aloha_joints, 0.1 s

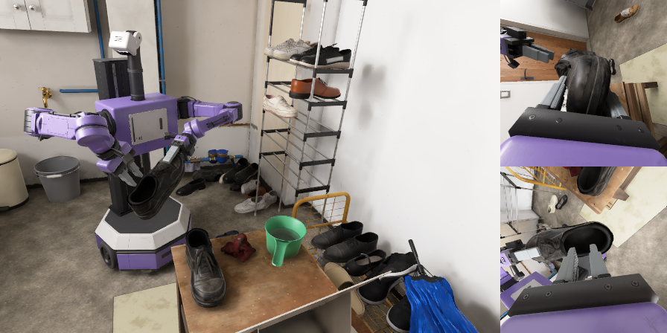R joints 126 52 59 65 -1 -116 -145, 563 -336 812, -4 51 -86, 25 -83 -50, 25. L joints 96 26 88 107 64 30 -71, 496 -153 769, 33 -85 -41, -15 39 -91, 61. Torso joints 418. Base. Camera 1363 -758 1277, -56 70 -43, 76 65 6
[1.674, 0.461, 1.530, 1.864, 1.109, 0.518, -1.233, 0.65, 2.194, 0.912, 1.036, 1.132, -0.021, -2.031, -2.527, 0.27, 0.418, 0.000, 0.000, 0.000]

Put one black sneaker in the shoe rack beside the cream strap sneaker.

[1.668, 0.467, 1.533, 1.870, 1.096, 0.510, -1.223, 0.56, 2.198, 0.916, 1.036, 1.139, -0.024, -2.028, -2.525, 0.27, 0.419, 0.000, 0.000, 0.126]
